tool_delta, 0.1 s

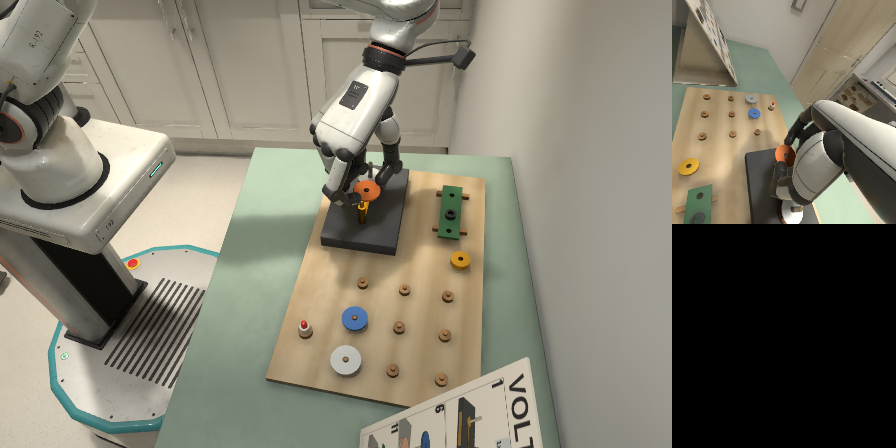R 23 558 525, 11 99 -13, -76 0 -65, 19, tips 24 38 155, 24 95 156, 9 63 95, -14 59 84, -31 58 76. Camera 670, -4 77 64, 100 5 0

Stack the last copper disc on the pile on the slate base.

R465461492502500489485t500504499i500496499m500500498r500500498l500501498
